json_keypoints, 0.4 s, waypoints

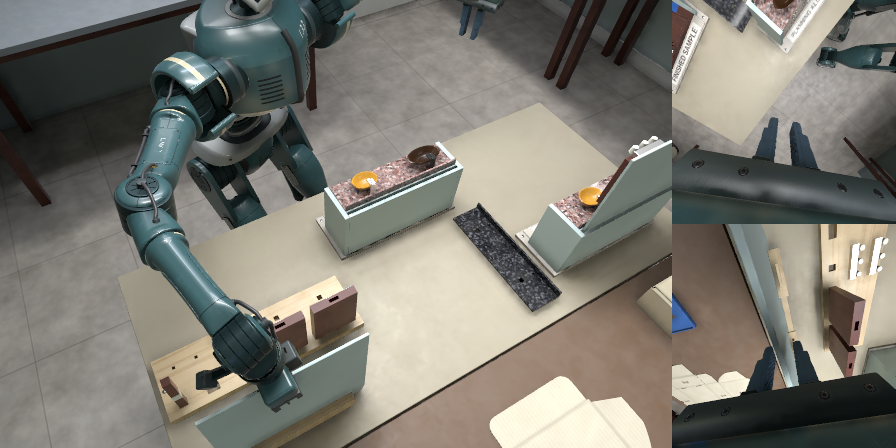R 546 -521 240, 11 18 -98, -91 42 -3, 26. L 398 342 380, 0 -1 -100, -100 0 0, 18. Base. Camera 764 -686 1039, -35 48 -81, 81 59 0
{"right": {"points": [532.6, -542.5, 357.0, 566.8, -531.2, 240.3, 525.3, -511.8, 239.0]}, "left": {"points": [398.2, 342.9, 500.4, 378.7, 342.2, 380.5, 416.8, 342.2, 380.3]}, "base": [0.0, 0.0, 0.000]}

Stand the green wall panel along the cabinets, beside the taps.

{"right": {"points": [532.3, -543.0, 357.0, 555.0, -526.2, 240.0, 536.9, -517.7, 239.4]}, "left": {"points": [398.1, 342.7, 500.5, 378.7, 342.1, 380.6, 416.7, 342.1, 380.5]}}
